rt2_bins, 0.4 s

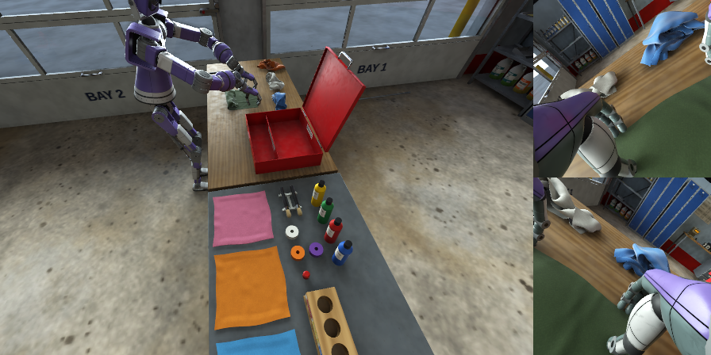R 555 -114 876, 2 0 -100, 100 0 2, 43, tips 14 18 125, 21 76 125, 4 77 125, -13 77 122. L 560 82 875, 2 0 -100, -100 0 -2, 44, tips 14 -18 124, 21 -76 125, 4 -76 125, -12 -77 121. Base. Camera 408 -1524 1734, 10 64 -76, 98 -18 -2

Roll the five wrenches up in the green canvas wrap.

0 128 128 128 128 128 128 176 128 137 127 128 123 127 128 125 127 128 123 128 128 128 128 128 128 128 183 128 116 126 128 134 127 128 132 127 128 133 128 128 128 128
